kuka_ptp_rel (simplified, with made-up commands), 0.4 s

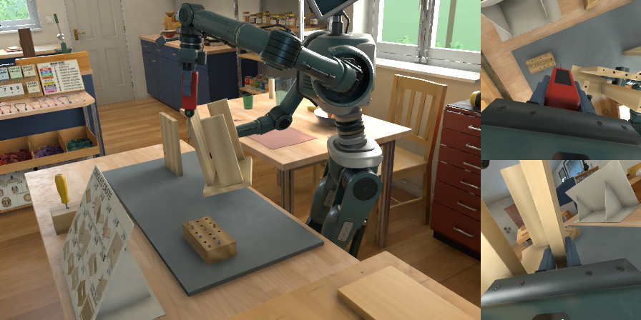R joints 28 11 -30 64 -65 68 -82, 492 31 162, 1 100 1, 97 -1 -23, 18. L joints 122 46 -100 87 -75 100 38, 505 269 459, 14 4 -99, -4 -100 -4, 42. Torso joints 471. Base. Camera 315 1537 737, 4 -93 -37, -100 -2 -5

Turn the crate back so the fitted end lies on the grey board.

R: PTP_REL {A1 1.55, A2 -2.26, A3 1.08, A4 -7.08, A5 -0.18, A6 2.63, A7 -14.34}
R: GRIP(0.2)
L: PTP_REL {A1 0.02, A2 0.04, A3 0.01, A4 0.06, A5 0.01, A6 0.01, A7 0.02}
L: GRIP(31.9)
